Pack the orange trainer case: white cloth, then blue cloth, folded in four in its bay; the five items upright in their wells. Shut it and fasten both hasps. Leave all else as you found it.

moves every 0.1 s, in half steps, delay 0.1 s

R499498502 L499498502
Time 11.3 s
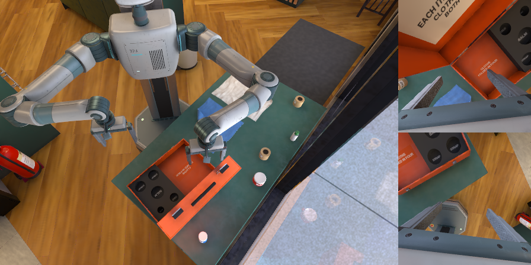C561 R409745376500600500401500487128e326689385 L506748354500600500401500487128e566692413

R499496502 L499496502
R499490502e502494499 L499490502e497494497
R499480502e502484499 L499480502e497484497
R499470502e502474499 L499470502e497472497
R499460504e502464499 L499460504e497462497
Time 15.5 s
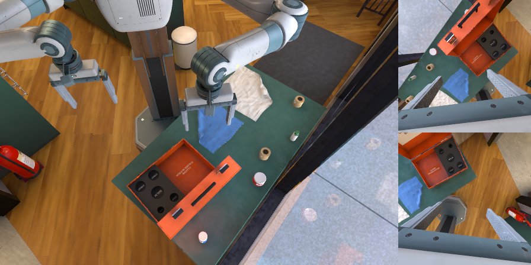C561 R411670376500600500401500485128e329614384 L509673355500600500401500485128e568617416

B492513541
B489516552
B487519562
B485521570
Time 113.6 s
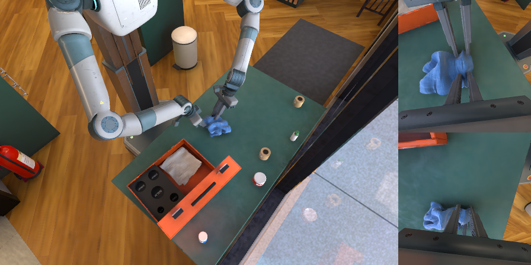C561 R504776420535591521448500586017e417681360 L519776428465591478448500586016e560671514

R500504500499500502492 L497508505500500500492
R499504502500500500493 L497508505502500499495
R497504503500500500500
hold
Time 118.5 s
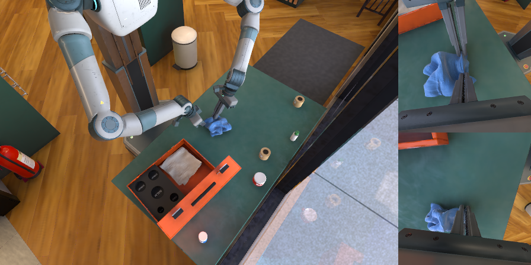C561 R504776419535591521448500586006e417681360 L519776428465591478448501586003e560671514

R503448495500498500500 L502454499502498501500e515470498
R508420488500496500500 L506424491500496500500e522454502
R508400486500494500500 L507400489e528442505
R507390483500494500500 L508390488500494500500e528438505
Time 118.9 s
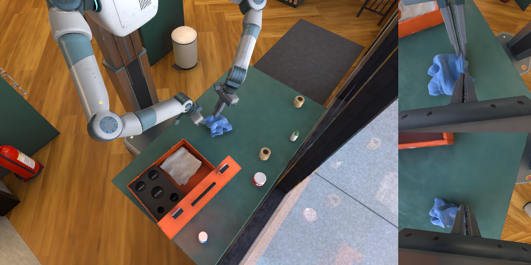C561 R505768418535591521447500585006e417678358 L520769428466591478447500585003e561667514

R507386481500494500500 L508386486
R508384479500494500500 L509386484500494500500
R508386477500494500500 L507386481500494500500
R509386475500492500500e506420469 L505386481500494500500
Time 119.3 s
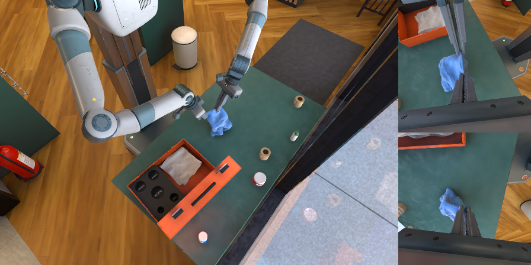C561 R507748414534591522444500583006e418665351 L522749425467591477444500583003e567655516

R507386473500492500500 L506386479500492500500
R506386471499492502500 L506386477e515434490
R506388469499492502500 L507386475499492502500
R506388471500492500500 L507388475499492502500
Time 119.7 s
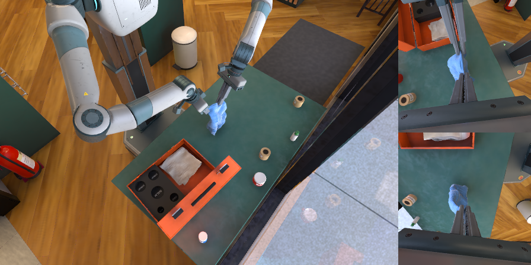C561 R508733410533591523442500581006e418655347 L523733421467591476441501581003e569647516

R506392469500492500500 L505390474502492501500
R505398472502492501500e495430482 L504396476500494500500
R504416478e497442487 L503416482500494500500
R502438484500496500500 L501440488
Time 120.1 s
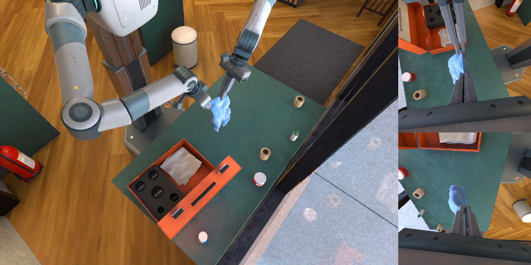C561 R509716405532591525438500579006e417644343 L524716417468591475438500579003e570638514

R500464492 L502466494
L501482498
hold
hold
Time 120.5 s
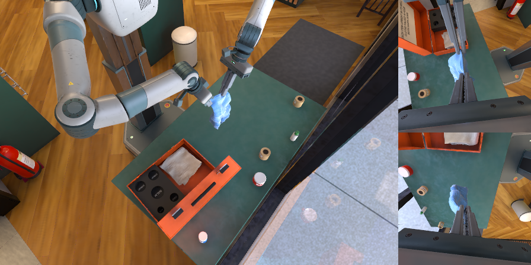C561 R510710403532591525437500578006e417638342 L525710416468591474437500578003e571634513

hold
hold
hold
hold
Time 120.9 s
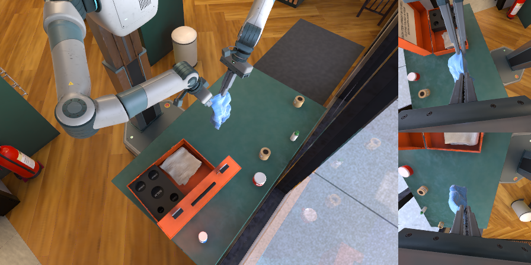C561 R510710403532591525437500578006e417638342 L525710416468591474437500578003e571634514

hold
hold
R498498501
hold
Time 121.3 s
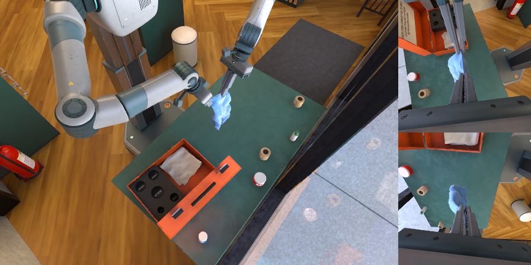C561 R510710403532591525437500578006e417638342 L525710416468591474437500578003e571634514

hold
R503498503500496500500 L501498502500496500500
R510500503500490500500 L505500505500492500500
R526500505500482500500 L512500509500482500500
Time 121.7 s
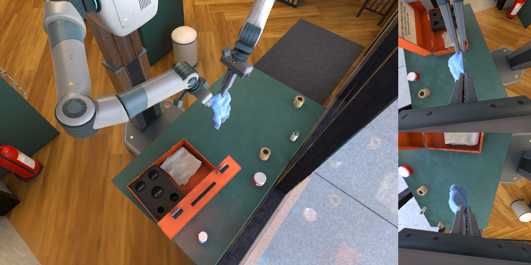C561 R510710403531591526436500577006e417638342 L525710416468591474436500577003e571634514

R537502508500472500500 L521502514500472500500
R551502510500464500500 L529504516500462500500e506494531
R561504512500456500500 L532504519500456500500
R565504511500454500500 L536504520500454500500
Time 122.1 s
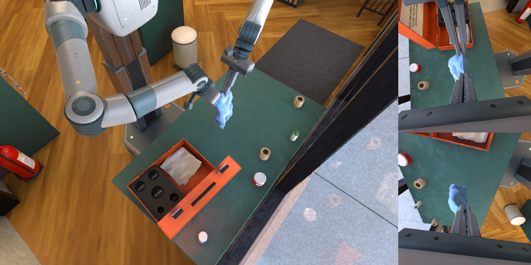C561 R516710404527592530425500567006e422638344 L528711417473591469425500567003e572634517

R567504512500452500500 L536504520500452500500
R568504510501452498500 L537504523500452500500
R568504510501452498500 L535506522500452500500
R566504509499452498500 L537506523500450500500
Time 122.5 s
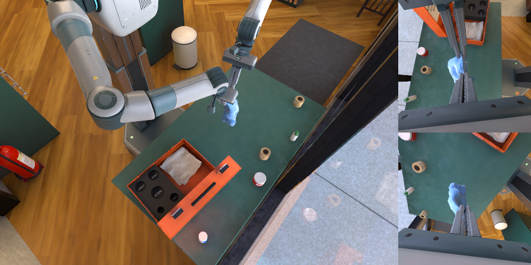C561 R527711406518591536411499545006e435639349 L535712421482591463411500545003e573633524

R566504509499452498500 L535506522500450500500
R566506509498450499500 L537504523500450500500
R564506509500450500500 L537504523500452500500
R559504510500454500500 L535504522500454500500e501502521
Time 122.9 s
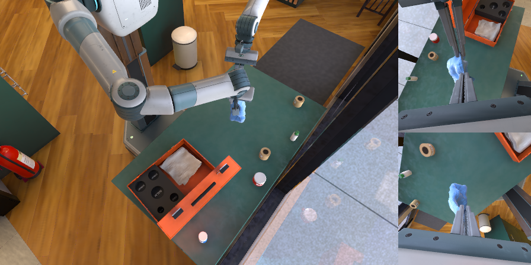C561 R538713407507591540402499519006e449641358 L541713424492591460402500519003e573634530

R554502508501458498500 L532504521500458500500e500504516
R542502507499468498500 L522502516500468500500
R528500503499476498500 L516502510501476498500
R514500502 L507500506
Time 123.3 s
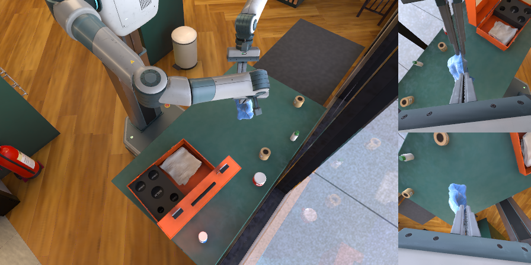C561 R547713408498591541400499497005e462641370 L546714427501591459400499497003e573635533

hold
hold
hold
hold
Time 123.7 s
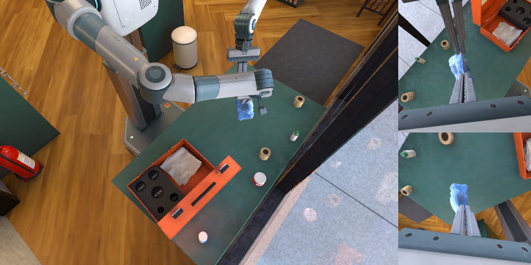C561 R549714408497591540400500493005e466641373 L547714428503591459400500493003e573635534

hold
hold
hold
R494498498 L496498499
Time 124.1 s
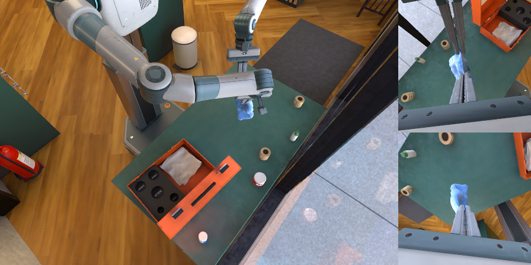C561 R549714408497592540400500493005e466641373 L547714428503591459400500493003e573635534

hold
hold
hold
hold
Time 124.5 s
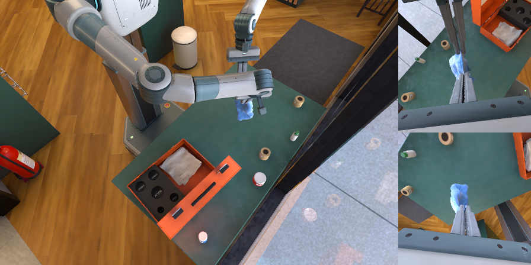C561 R548714408497592540400500493005e466641373 L547714428503591459400500493003e573636534

hold
hold
hold
hold
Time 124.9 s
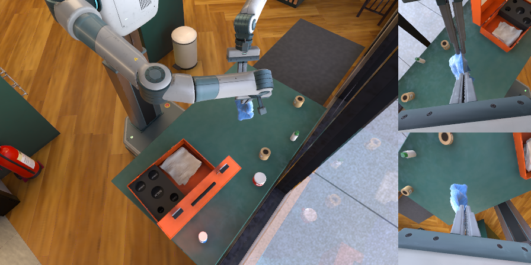C561 R548714408497592540400500493005e466641373 L547714428503591459400500493003e573636534

R502508501 L502508501
R510522501 L510522501
R522546502 L522548502
R532568503 L532568503
R536584504 L536586504
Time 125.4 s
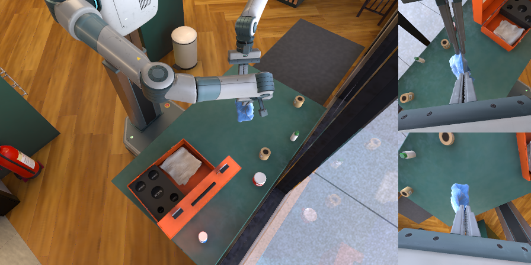C561 R551718408497591540400500493005e467643375 L549718428503591459400500493003e573637534

R528594503 L530594504
R501594502 L504596501e489554489
R471592499 L473592499500498500500e487556480
R443586495 L445586496e485558471
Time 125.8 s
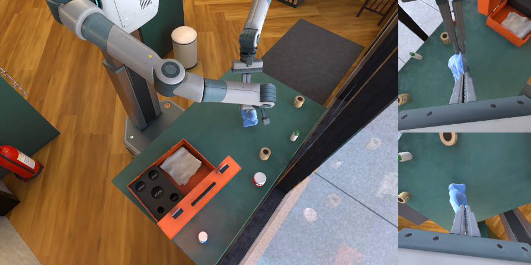C561 R554735409497591541400499493005e473652387 L553735428502591459400500493003e571647534

R427582493 L429580493
R421578493 L423578494
R422576496 L421576495
R422576498 L422576498
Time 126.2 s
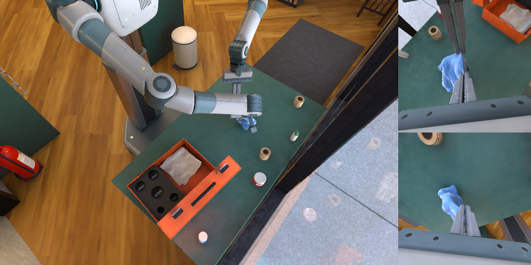C561 R545747407497592540400500493005e466658380 L543747427503591460400500493003e569654530

R422574498 L422576498
R422572496 L424572496
R423566494 L423568494
R425562494 L425562494e467556468
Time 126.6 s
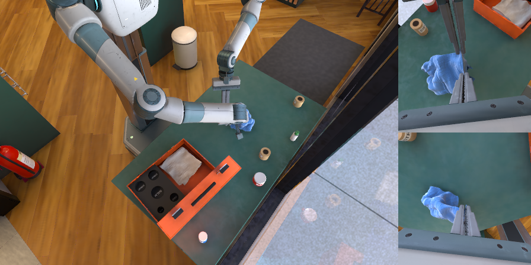C561 R533759407497592540400500493005e456666374 L531759426503591459400500493003e564666526

R427556495 L427556495
R428552497 L430552498
R433548496 L432548498
R441540496 L440540498
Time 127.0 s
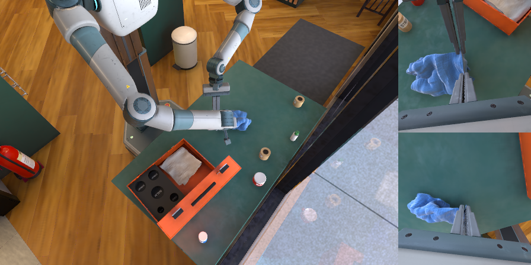C561 R520769406497592540400500493005e445672369 L519769425503591459400500493003e557677521

R455530498500500500529 L453532498500500500533
R469520500 L469518498
hold
R494502500
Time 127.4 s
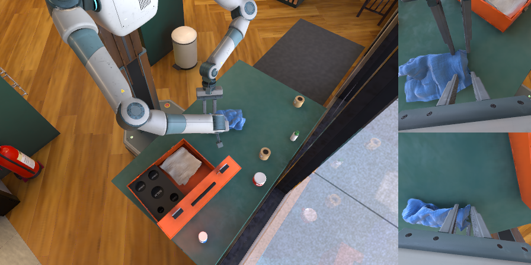C561 R515773405497592540400500493034e441674367 L513773425503591459400500493036e554681519

R498496501 L498498501
R498484499 L499486504
R499468498 L498470506
R495444495 L504446509
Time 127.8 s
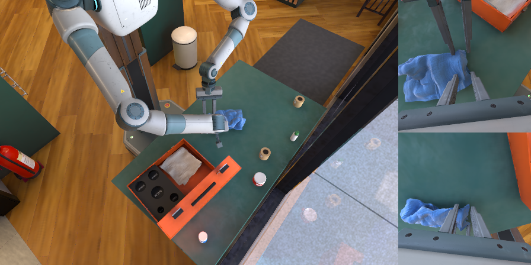C561 R514773405497592540400500493034e441674367 L513773425503591459400500493036e554682519

R494428492500502500500e494458469 L509430513500504500500
R493432496499514502500 L519434515502516499500
R495448497495528503500 L529448516505530497500e543426501
R494466500493540502500 L541464517507542496500
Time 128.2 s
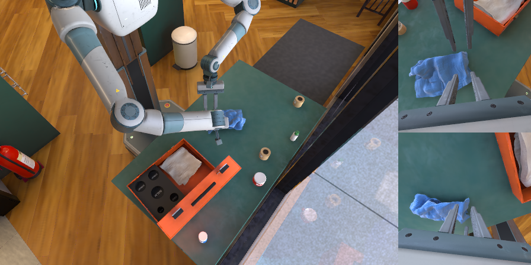C561 R514763404499592540400500497034e439668362 L515763427501591460400500497036e558676521

R494474498491546502500 L549470519509548496500
R492476500493550502500 L553474520509550498500
R491476502493552504500 L554476521509550498500
R491476502493552504500 L556476521509550498500
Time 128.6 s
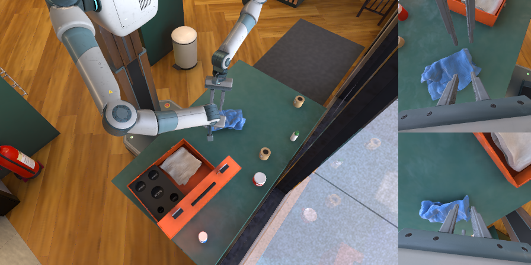C561 R513759404507594535402499522034e434664357 L522759430493593465403501522036e564663521

R491478502491552504500 L557476519509550496500
R491480504491550502500 L557478518509552496500
R490482506491550502505 L558480514509552496505
R489482510491552504500 L558482507509552496500
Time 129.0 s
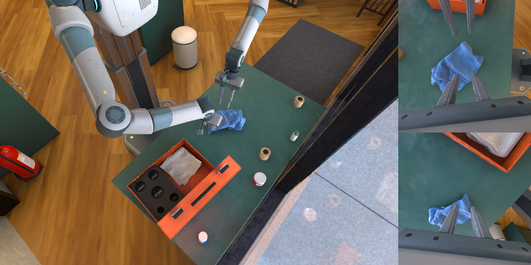C561 R512756404514595527412499548034e430662354 L532756433486595472413501549036e569651520

R488482513492552506500 L557484503508552494500
R488484522494552507500 L556486501508552492500
R488486528494552507500 L555488496506552491500e498476462
R488490536495552509500 L554490492505552491500
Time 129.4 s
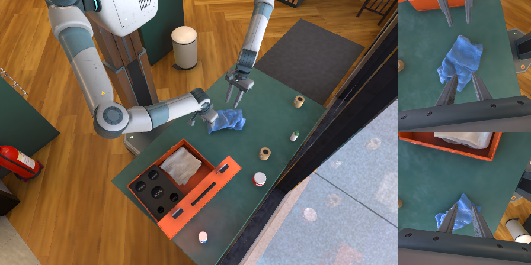C561 R511753406517597519430499571039e429661353 L541754433482597481430501571041e570643517

R489494541495552509500 L555492488505552491500
R490496543495552509500 L556494486505552491500
R490496543495552509500e531520525 L557494482505552491500
R490496543495552509500e532520527 L557496480505552489500
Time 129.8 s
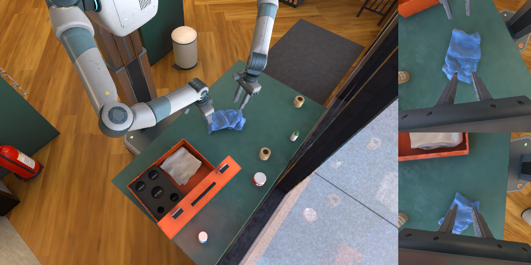C561 R509752413517598510456498590039e432665357 L551753431482598490456501590041e569641510

R489496542495550509500 L555496480503550488500
R489496541496548507500 L553496481503548490500
R490496539494544507500 L548496482503544490500
R492498531497536505500 L539496488502534492500
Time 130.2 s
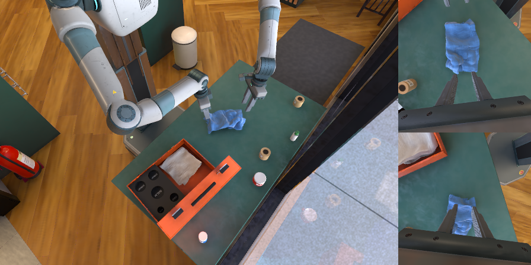C561 R508752419514599504479499598039e436668360 L559752428485599496479501598041e568641505

R494498523497526505500 L527496491502524494500
R495498511 L514498495501514496500
L505498497
hold
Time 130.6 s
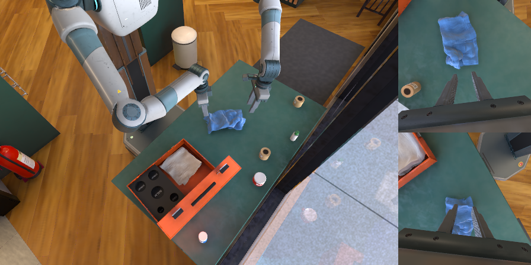C561 R507752422512599501493500600039e439671364 L564752427487599499492500600041e566642502

hold
R498498501
hold
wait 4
R500508506501498498483 L492506508499498502492
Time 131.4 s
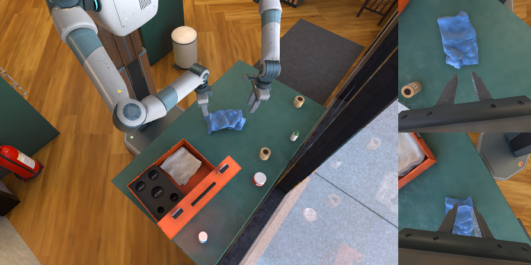C561 R507752422512599501493500600039e439671364 L564752426488599499493500600041e566642501

R501522511502496494500 L483518516499496504500
R503548521501490490500 L468542533500490508500e500528516
R505568528502486486500 L459562545499486512500e499542527
R505576528502484484500 L453572550498484514500e497552528
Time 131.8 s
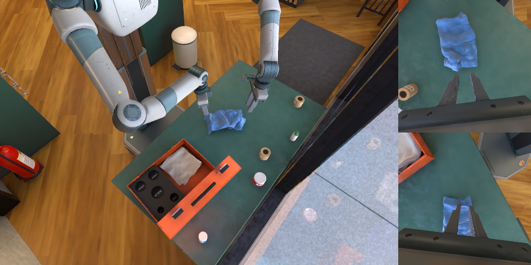C561 R508756424515599501490500599022e438673365 L562756429485599498490500599033e566644503

R504572524502486486500 L457570544498486514500e494554529
R502562517501490490500 L466562532499490510500e490548520
R501554511 L478554521e488544505
R501546504501498496500 L487548509499498504500e485540494
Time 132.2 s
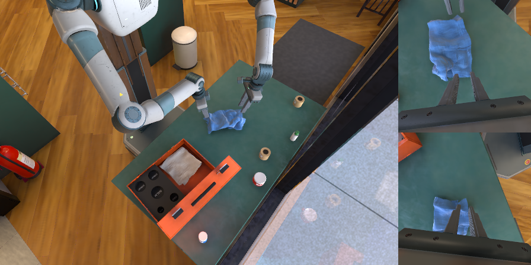C561 R509768428521598504483500598022e436680368 L556767436478598496483500598033e566651508

R501544502 L491546504
R500540500 L496542501
R499534502501500498500 L496536501
L498522501
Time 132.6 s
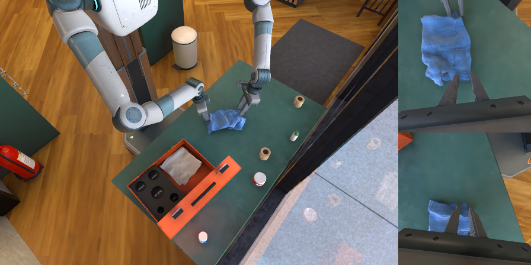C561 R509775428522597504482500598022e435683370 L554775436477597496482500598033e564657507

R498510501 L496510501500500500500
hold
R498504499500500500490 L498504501500500500490
R498504499500500500490 L498504501500500500490
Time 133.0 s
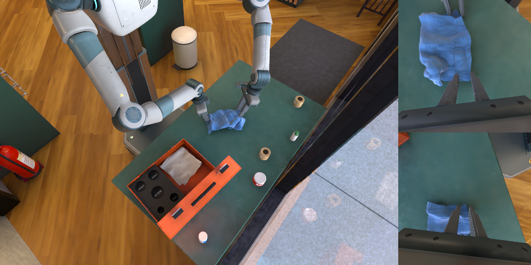C561 R509776428523597504482500598023e434685371 L554776436477597495482501598033e563659507

R498504501500500500493 L497504503502500501490
R498504501500500500494 L497504503502500501490
R498504501500500500495 L497504503502500501491
L497504503502500501494
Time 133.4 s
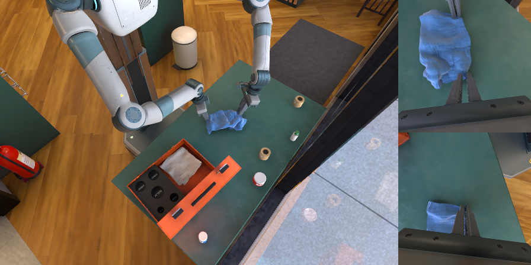C561 R509777428523597504482500598003e434685371 L554776436477597495482501598011e563659507

L497504503500500500495
hold
hold
hold
